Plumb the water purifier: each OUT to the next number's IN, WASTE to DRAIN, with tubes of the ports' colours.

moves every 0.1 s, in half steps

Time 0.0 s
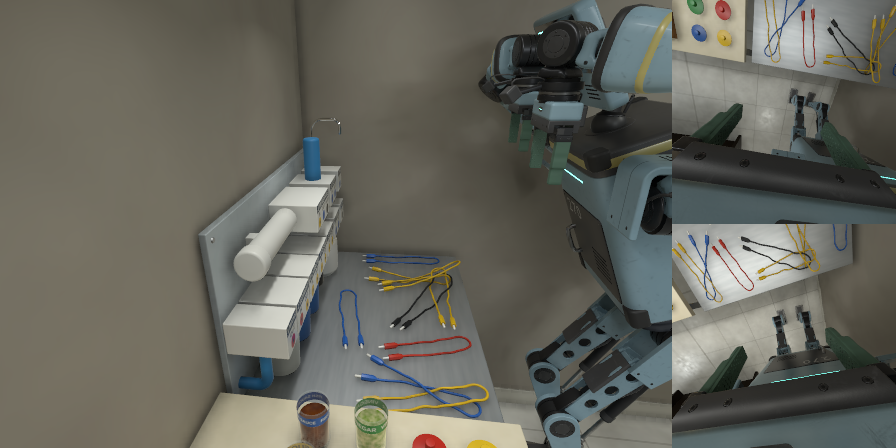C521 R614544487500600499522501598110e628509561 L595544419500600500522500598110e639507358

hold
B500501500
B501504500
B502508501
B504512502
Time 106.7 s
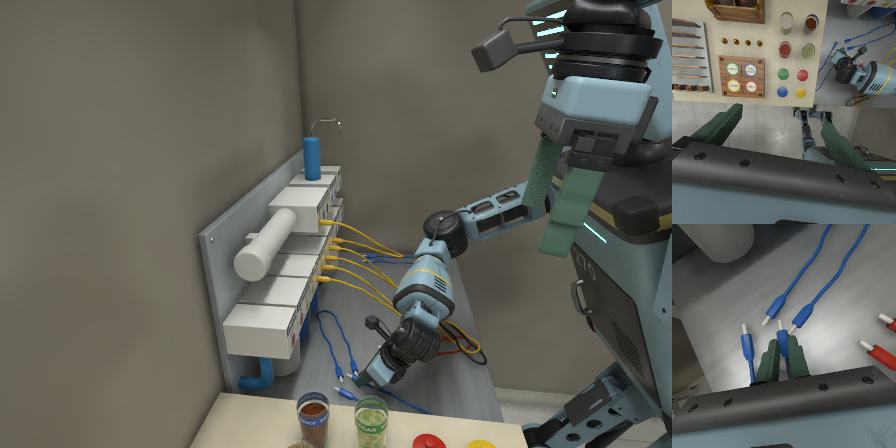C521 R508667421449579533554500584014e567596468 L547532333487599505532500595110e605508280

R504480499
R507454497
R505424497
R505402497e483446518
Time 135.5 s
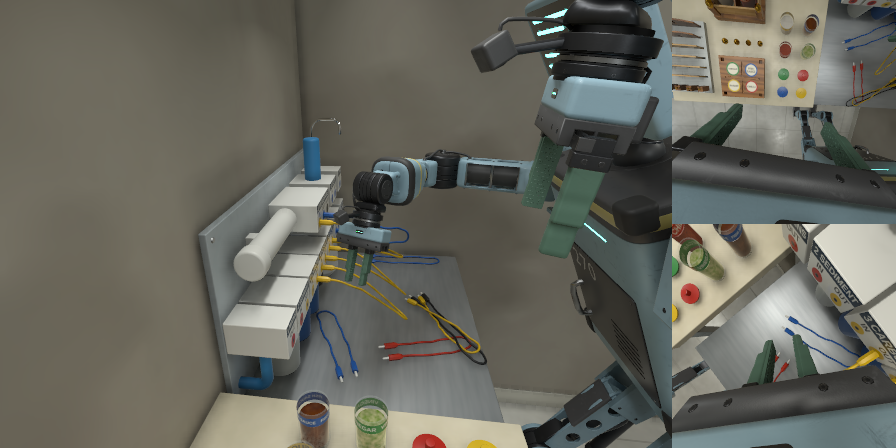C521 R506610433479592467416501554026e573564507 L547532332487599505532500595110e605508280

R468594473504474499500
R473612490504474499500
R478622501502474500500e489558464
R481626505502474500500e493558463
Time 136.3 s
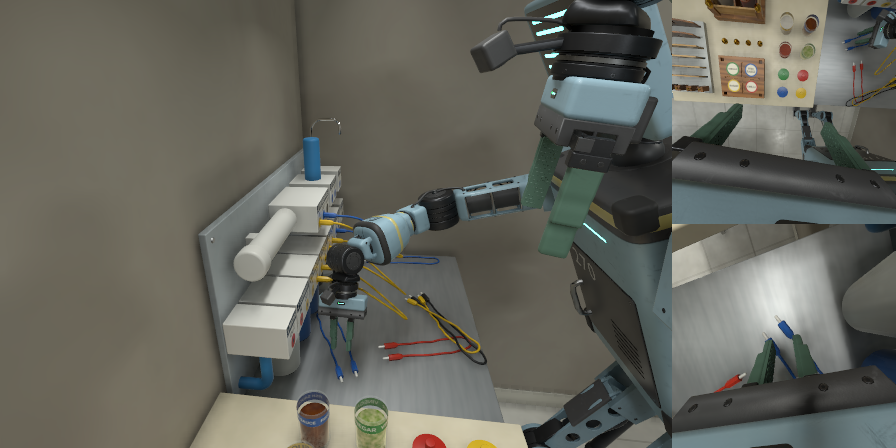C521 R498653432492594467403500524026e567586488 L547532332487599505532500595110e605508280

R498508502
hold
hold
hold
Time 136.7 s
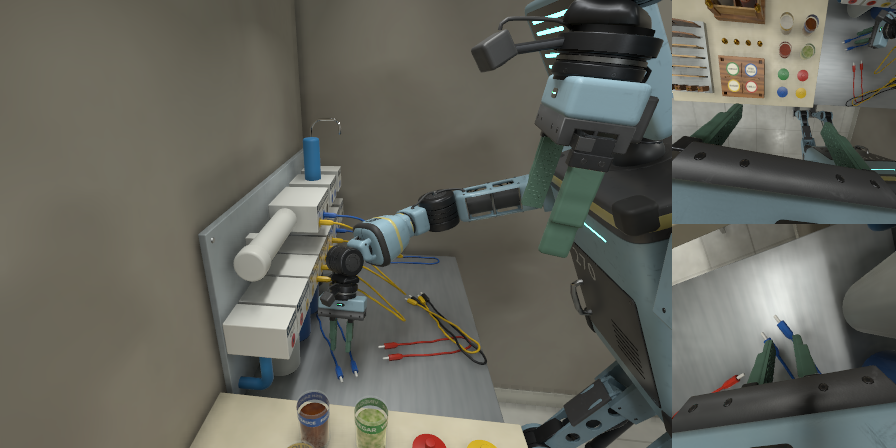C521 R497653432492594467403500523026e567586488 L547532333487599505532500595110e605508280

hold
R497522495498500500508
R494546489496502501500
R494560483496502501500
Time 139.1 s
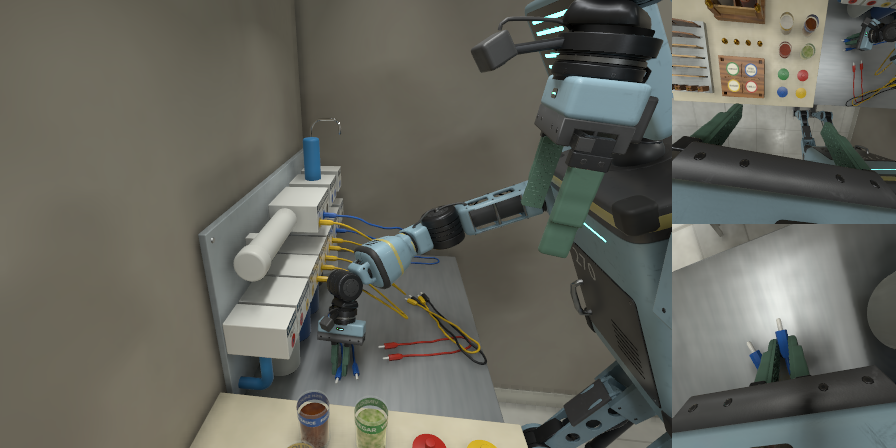C521 R496668428491593464403500524014e568595479 L547532333487599505532500595110e605508280

R503454507500502500500e495472532
R513424508500506500500e498456556
R526406504500512498500e502450567
R535394499500520498500e506444570
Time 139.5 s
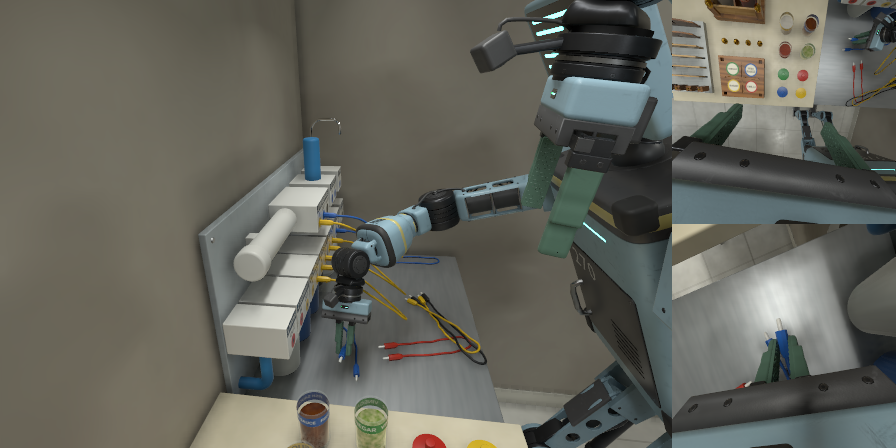C521 R501647429487593465406500533014e569584494 L547532333487599505532500595110e605509280

R537388497498528500500e509440564
R527382498496536501500
R512378502493542503500
R501378506493546503500
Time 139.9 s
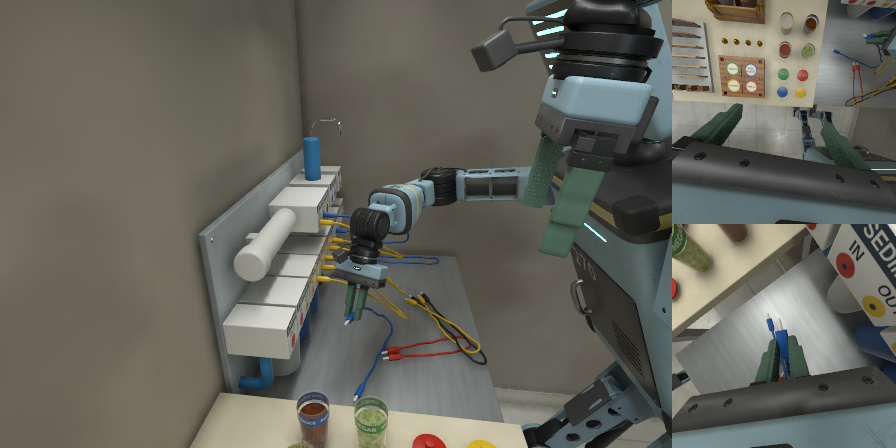C521 R505621429475591467420500560014e571571504 L547532333487599505532500595110e605508280

R495378507493548505500e505434521
R493376507493550507500e506430515
R495376509493550507500e505432509
R495376509495548507500e504434501
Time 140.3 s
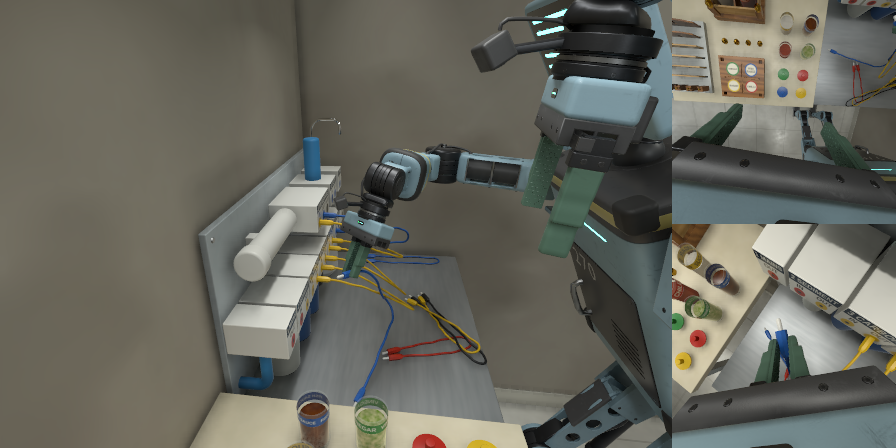C521 R504597431461588473443500582014e572559506 L547532333487599505532500595110e605508280

R495376509495548507500e503432492
R493372509497546510500e504430486
R497378510497542510500e503428478
R497376510497540510500
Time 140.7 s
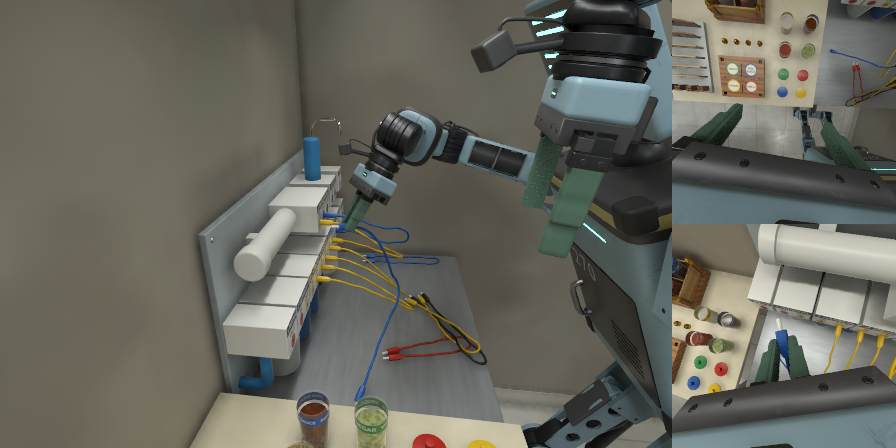C521 R503570433448584486473500596014e573544503 L547532333487599505532500595110e605508280

R496376512499540510500
R496378512501540510500
R497382510501538510500e511428455
R497408508499530508500e511442463
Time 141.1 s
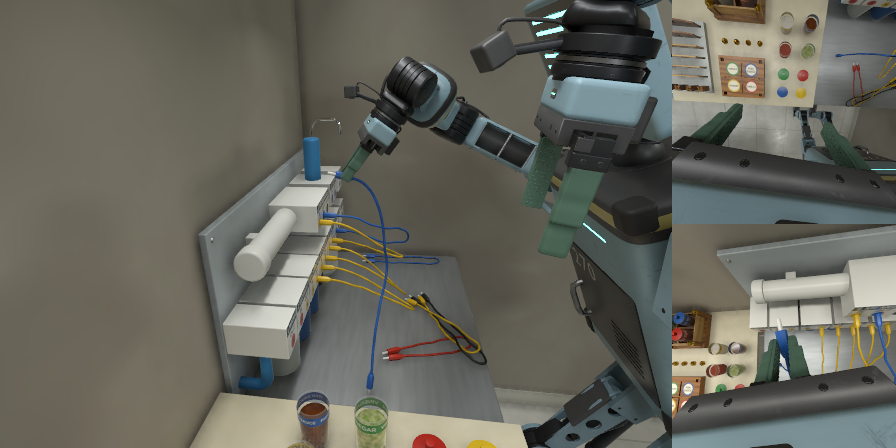C521 R502542435440580502504500600014e575526494 L547532332487599505532500595110e605508280

R499440506499520504500
R499470504502510502500
hold
hold
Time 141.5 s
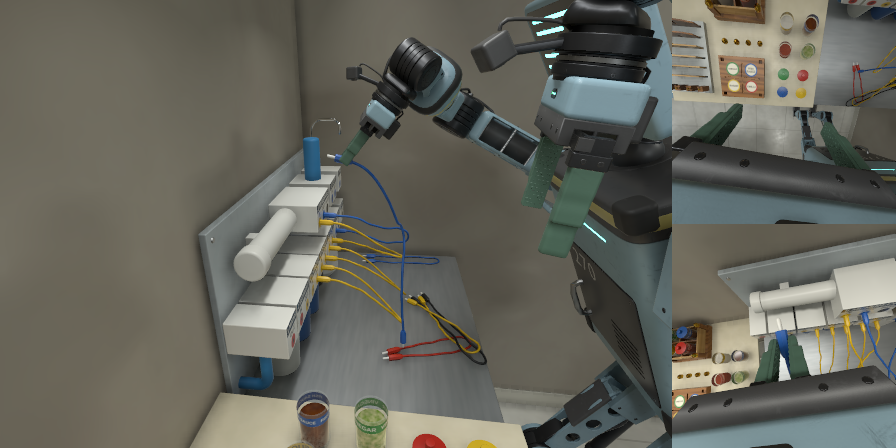C521 R502538435439579506509499600014e575524491 L547532333487599505532500595110e605508280

R500500500
hold
hold
hold
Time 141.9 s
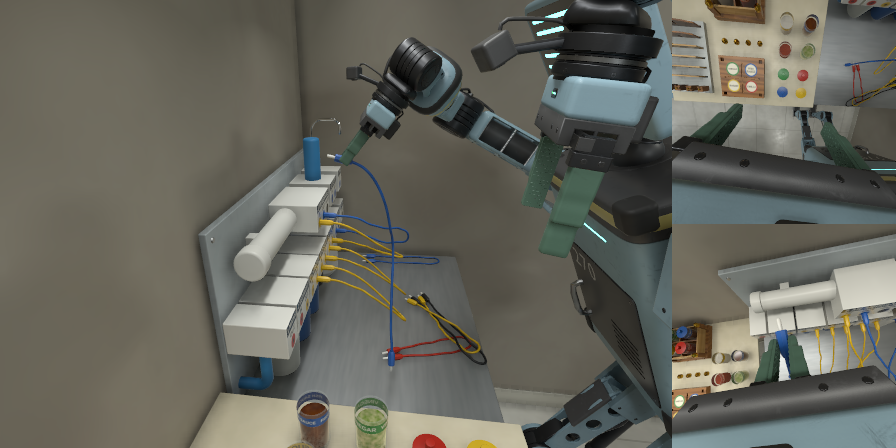C521 R502538435439579506509499600014e575524491 L547532333487599505532500595110e605508280

hold
hold
hold
hold
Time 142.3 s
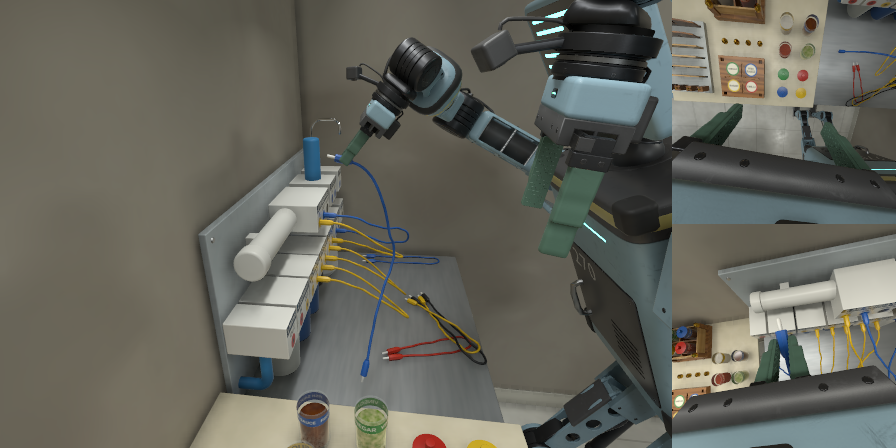C521 R502538435439579506509499600014e575524492 L547532333487599505532500595110e605508280

hold
hold
hold
hold
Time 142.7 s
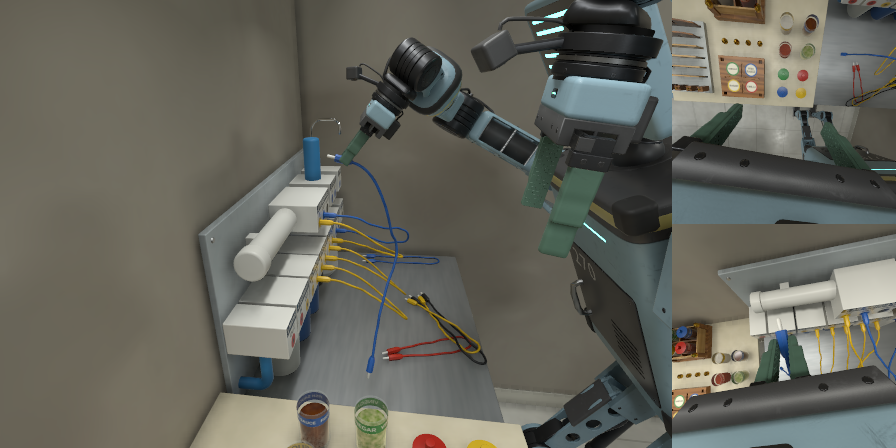C521 R502538435439579506509499600014e575524492 L547532333487599505532500595110e605508280

hold
hold
hold
hold
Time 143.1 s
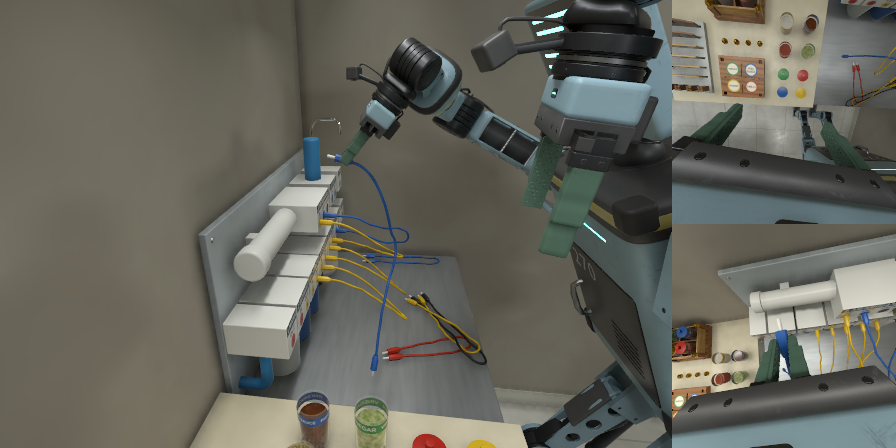C521 R502538435439579506509499600014e575524492 L547532333487599505532500595110e605508280

hold
hold
hold
hold
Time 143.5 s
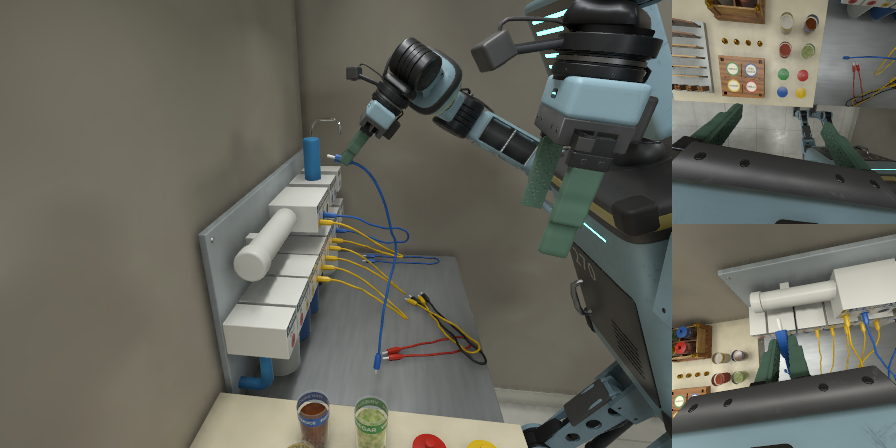C521 R502538435439579506509499600014e575524492 L547532333487599505532500595110e605508280

hold
hold
hold
hold
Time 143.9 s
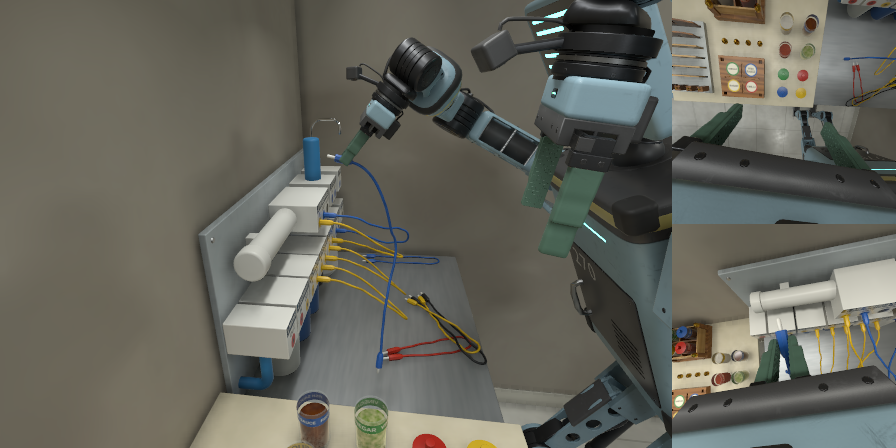C521 R502538435439579506509499600014e575524492 L547532333487599505532500595110e605508280

hold
hold
hold
hold
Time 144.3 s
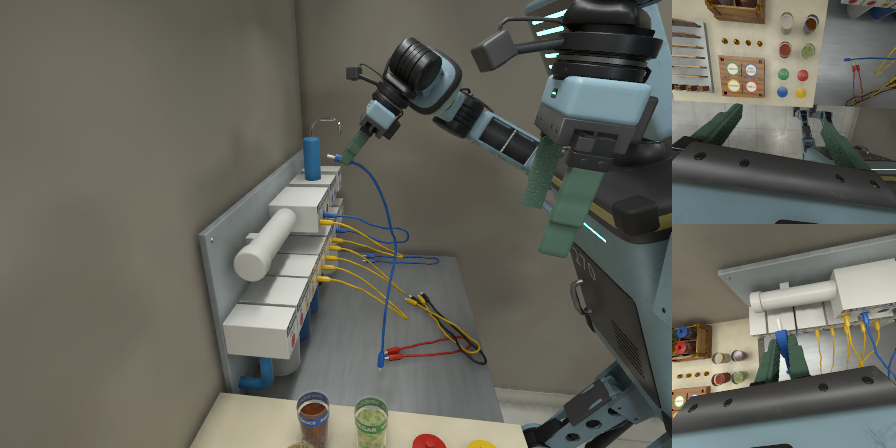C521 R502538435439579506509499600014e575524492 L547532333487599505532500595110e605508280

hold
hold
hold
hold
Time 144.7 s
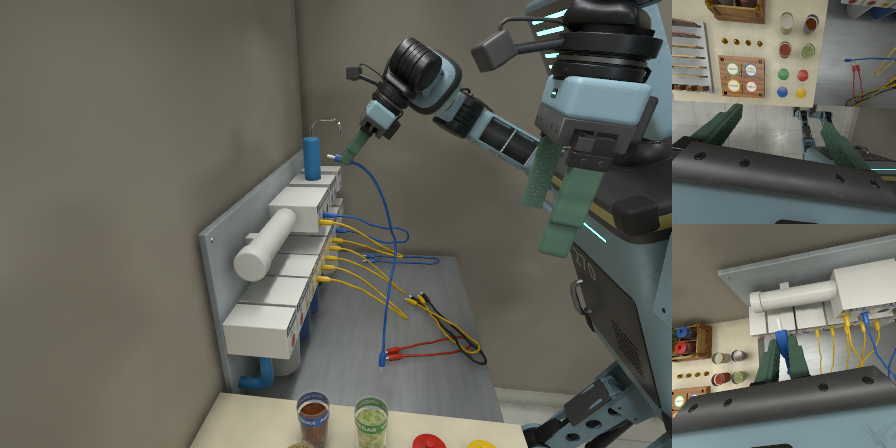C521 R502538435439579506509499600014e575524492 L547532333487599505532500595110e605508280

hold
hold
hold
hold
